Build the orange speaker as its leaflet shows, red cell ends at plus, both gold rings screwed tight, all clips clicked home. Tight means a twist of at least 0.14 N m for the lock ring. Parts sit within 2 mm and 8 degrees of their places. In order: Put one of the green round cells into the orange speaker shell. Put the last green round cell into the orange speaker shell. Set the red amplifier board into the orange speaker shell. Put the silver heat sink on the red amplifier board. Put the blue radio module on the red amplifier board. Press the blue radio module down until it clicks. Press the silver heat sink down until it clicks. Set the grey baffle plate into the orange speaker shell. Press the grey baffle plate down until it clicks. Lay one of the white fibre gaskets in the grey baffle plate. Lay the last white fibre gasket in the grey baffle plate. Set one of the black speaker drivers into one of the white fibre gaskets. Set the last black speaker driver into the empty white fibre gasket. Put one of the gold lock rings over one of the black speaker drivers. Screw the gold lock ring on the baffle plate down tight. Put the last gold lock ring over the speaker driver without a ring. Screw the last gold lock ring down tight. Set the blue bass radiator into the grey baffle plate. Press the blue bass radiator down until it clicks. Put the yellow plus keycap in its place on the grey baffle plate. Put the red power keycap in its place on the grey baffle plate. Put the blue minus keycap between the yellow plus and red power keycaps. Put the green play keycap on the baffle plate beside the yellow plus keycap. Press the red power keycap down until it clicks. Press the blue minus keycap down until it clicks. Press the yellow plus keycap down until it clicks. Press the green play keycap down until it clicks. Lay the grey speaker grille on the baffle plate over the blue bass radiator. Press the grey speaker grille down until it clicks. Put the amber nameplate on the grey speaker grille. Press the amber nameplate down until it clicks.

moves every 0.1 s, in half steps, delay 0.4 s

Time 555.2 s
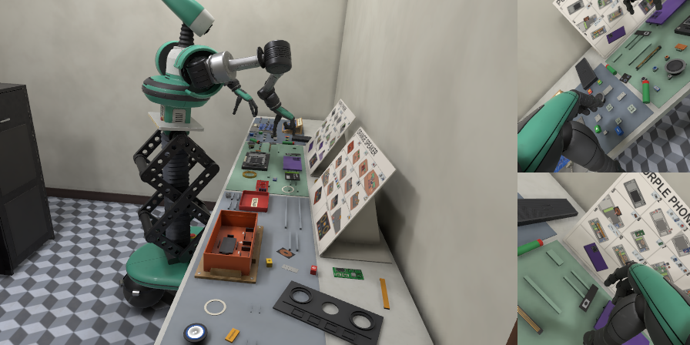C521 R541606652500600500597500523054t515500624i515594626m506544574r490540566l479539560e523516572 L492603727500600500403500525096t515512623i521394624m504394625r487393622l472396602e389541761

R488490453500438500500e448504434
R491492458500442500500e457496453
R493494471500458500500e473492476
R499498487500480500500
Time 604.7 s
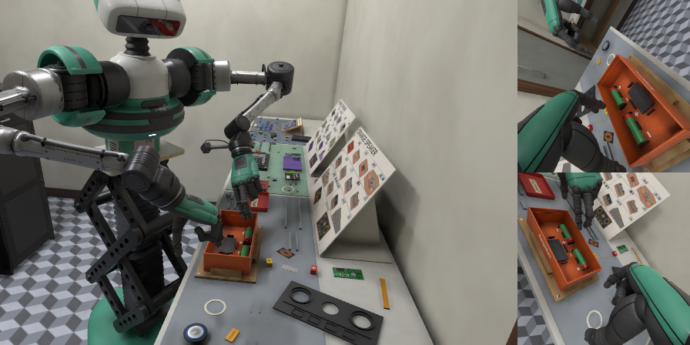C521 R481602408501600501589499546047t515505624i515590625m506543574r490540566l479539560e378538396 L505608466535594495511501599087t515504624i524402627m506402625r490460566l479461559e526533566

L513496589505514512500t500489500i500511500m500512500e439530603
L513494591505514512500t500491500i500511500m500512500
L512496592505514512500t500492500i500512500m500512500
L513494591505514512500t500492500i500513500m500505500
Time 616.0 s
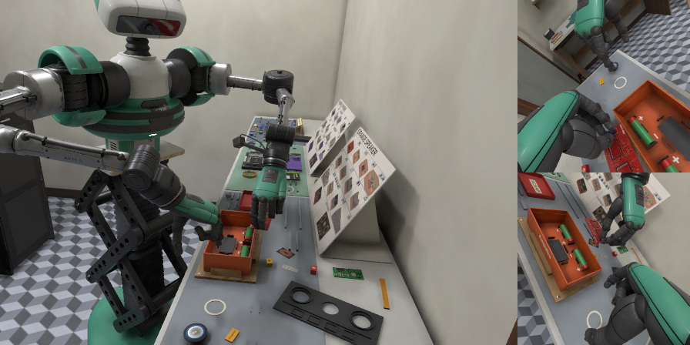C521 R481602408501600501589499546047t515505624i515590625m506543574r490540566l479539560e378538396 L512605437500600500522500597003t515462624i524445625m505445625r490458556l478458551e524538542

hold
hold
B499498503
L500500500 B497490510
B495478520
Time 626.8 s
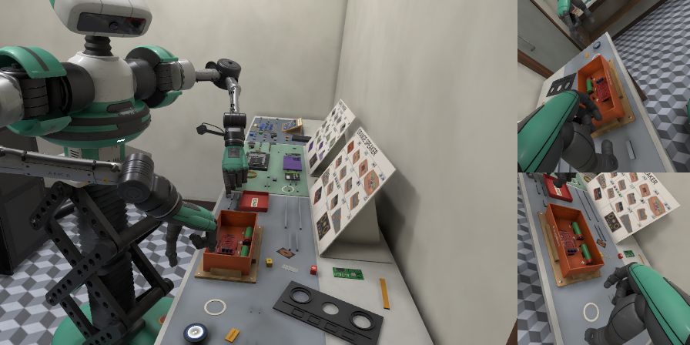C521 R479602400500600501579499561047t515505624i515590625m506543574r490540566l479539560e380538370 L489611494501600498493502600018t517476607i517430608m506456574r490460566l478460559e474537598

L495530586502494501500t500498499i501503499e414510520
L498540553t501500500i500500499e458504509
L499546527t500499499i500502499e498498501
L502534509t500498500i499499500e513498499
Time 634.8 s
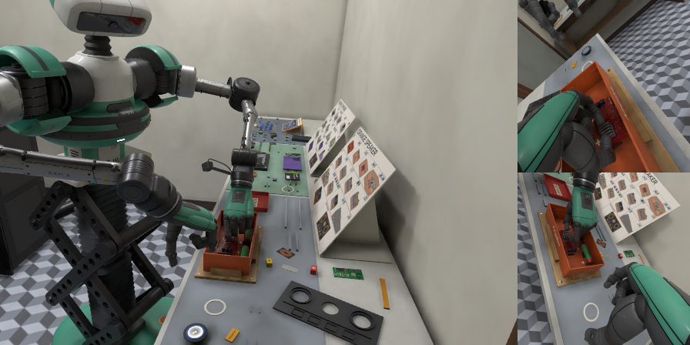C521 R479602400500600501579499561047t515505624i515590625m506543574r490540566l479539560e380538370 L494628455500600500508500600008t518469607i518438608m506455562r490457556l478458551e496548557

L500458500i499500500m500500506r500501504l501501504
L500438500m500500506r501503504l501502504
L498426501m500501505r501502504l500501504e503464511
L498424499m500501504l500501504
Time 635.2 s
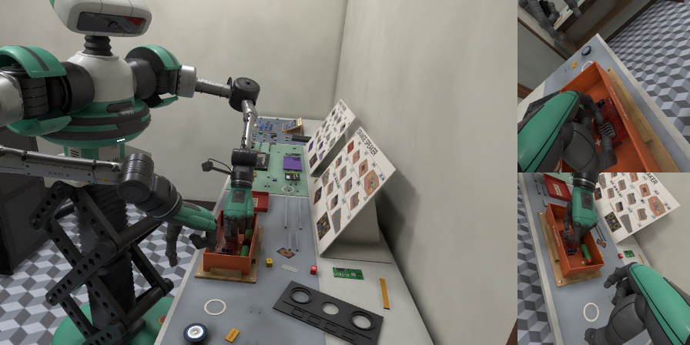C521 R479602400500600501579499561047t515505624i515590625m506543574r490540566l479539560e380538370 L494628455500600500508500600012t518472607i518435608m506455565r490457557l478459551e496548557

L498438499m500500502r500500502
L500462500m500500502r499500502l501500502
Lm500500501
hold
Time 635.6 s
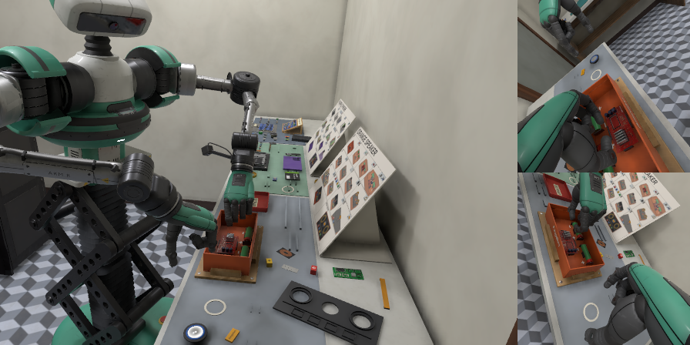C521 R479602400500600501579499561047t515505624i515590625m506543574r490540566l479539560e380538370 L494615455500600500508500600010t518471607i517435608m506456572r491461563l478461557e496543560

Lr500499501
L500500506500498500500t500501500i500500499
L510500538500486500500
L523500575502472501500
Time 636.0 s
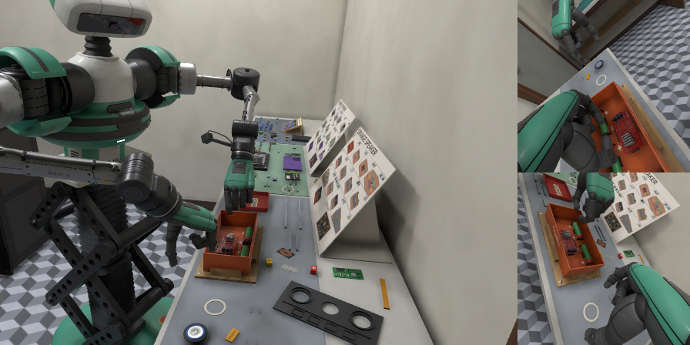C521 R479602400500600501579499561047t515505624i515590625m506543574r490540566l479539560e380539370 L494608455500600500508500600010t518471607i517435608m506457574r490461565l479461560e496540561

L530500602502462501500
L532500612500458500500e450492600
L531500614502458501500e442490598
L532500612502458501500
L532502610502458501500
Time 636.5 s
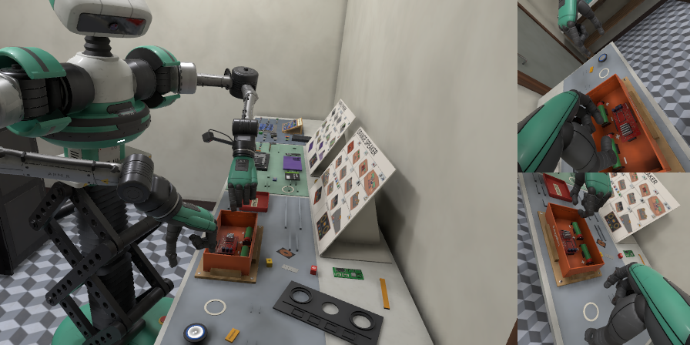C521 R479602400500600502579499561047t515505624i515590625m506543574r490540566l479539560e380539370 L496608462500600500498500600011t518471607i518435608m506457574r490460566l479461560e494539569

L532502612502458501500
L532500612504460501500
L532500612504460501500
L532500610502458501500
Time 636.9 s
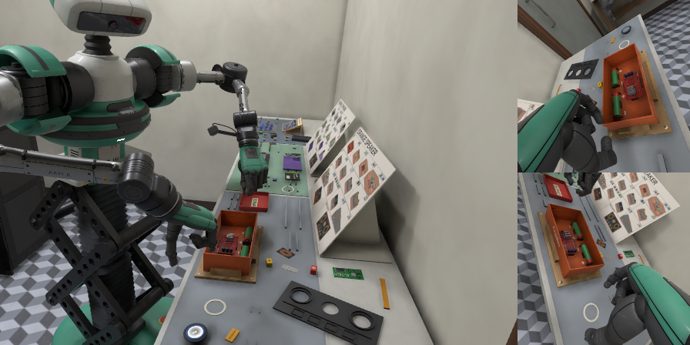C521 R479602401500600501579499561047t515505624i515590625m506543574r490540566l479539560e380538370 L503608486500600500468500595011t518471607i518435608m506457574r490460566l479461560e482538590

L533500613502458501500
L533500613502458501500e427498534
L532500612502458501500e432502529
L532500610502458501500e438506522
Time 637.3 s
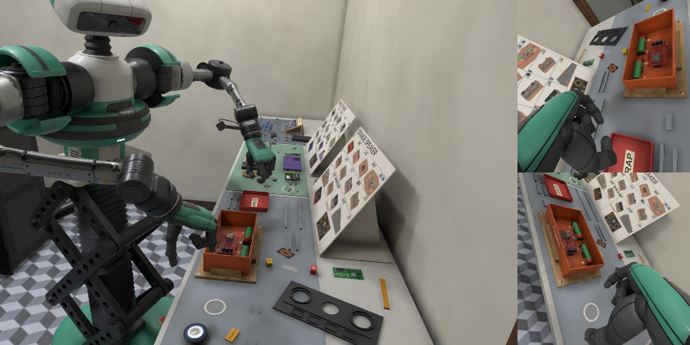C521 R479602401500600501579499561047t515505624i515590625m506543574r490540566l479539560e380538370 L510608509499600501441499581011t518471607i518435608m506457574r490460566l479461560e465538605

L534500611502458501500
L532502612502458501500
L532500612502460501500
L530500603502462501500
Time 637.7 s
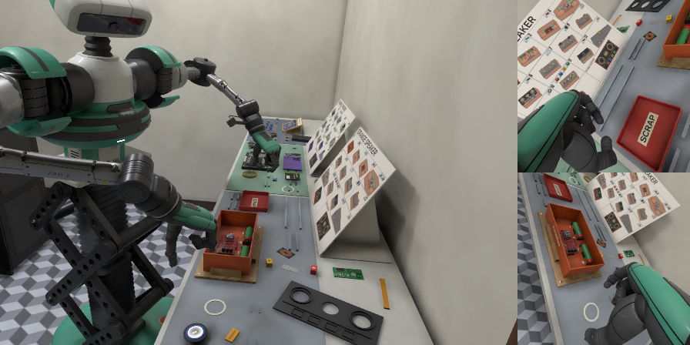C521 R479602400500600501579499561047t515505624i515590625m506543574r490540566l479539560e380539370 L517609530498600501422498562011t518471607i518435608m506457574r490460566l479461560e449537613

L527500592501466502500e481504503
L523498577500472500500e483510502
L517498559500478500500
L509500534502486501500
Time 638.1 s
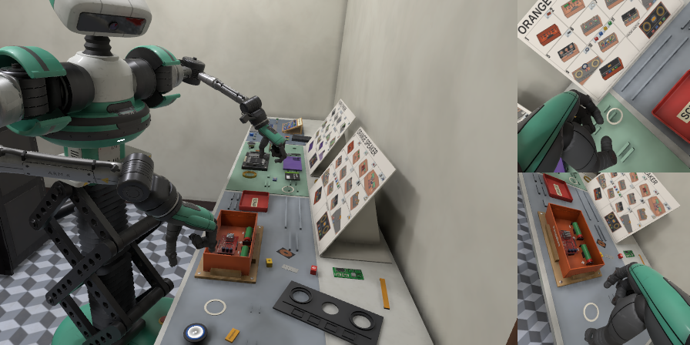C521 R479602400500600501579499561047t515505624i515590625m506543574r490540566l479539560e380538370 L525609556497600501405497532011t518471607i518435608m506457574r490460566l479461560e439537616

hold
hold
hold
hold
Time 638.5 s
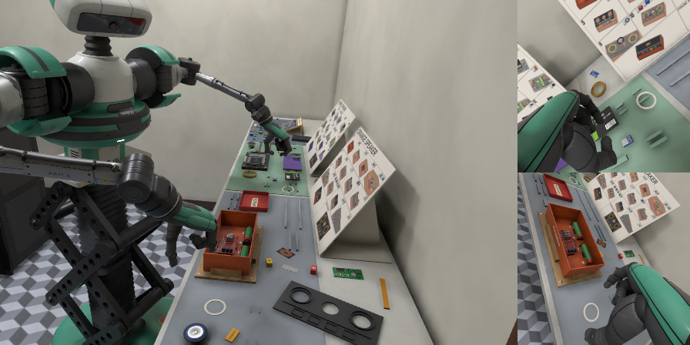C521 R479602401500600501579499561047t515505624i515590625m506543574r490540566l479539560e380539370 L530609573496600500401496511011t518471607i518435608m506457574r490460566l479461560e435538616

L498534501500502500500
L496568505500504500500
L498574508
L498558506498502499500
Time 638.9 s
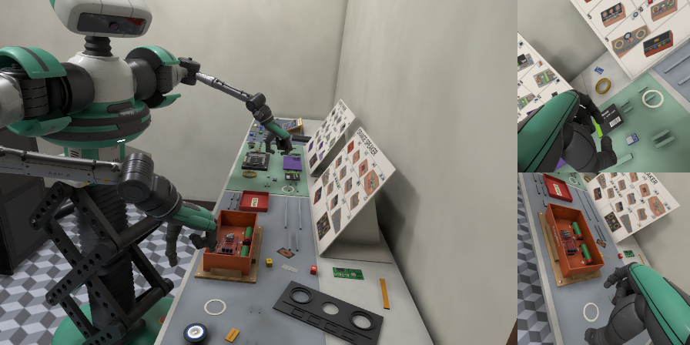C521 R479602400500600501579499561047t515505624i515590625m506543574r490540566l479539560e380539370 L530609575496600501400496509011t518471607i518435608m506457574r490460566l479461560e435538616

L498534501
hold
hold
hold
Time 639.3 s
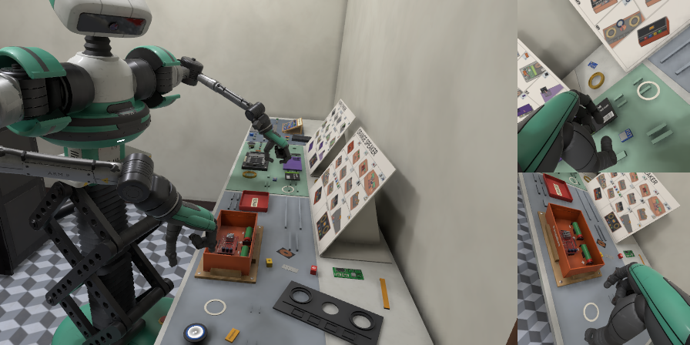C521 R479602400500600501579499561047t515505624i515590625m506543574r490540566l479539560e380539370 L530619575496600501401496511011t518471607i518435608m506457574r490460566l479461560e438537616

hold
hold
L502498501
hold
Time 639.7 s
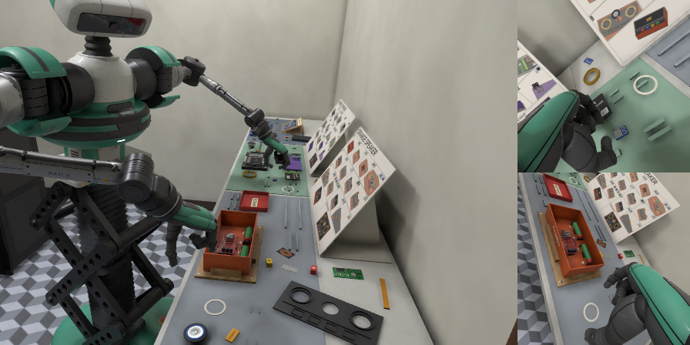C521 R479602400500600501579499561047t515505624i515590625m506543574r490540566l479539560e380539370 L529624576496600500401496511011t518471607i518435608m506457574r490460566l479461560e439537616

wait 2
L500526500502500499500
L500552500
L500556500
L500542500
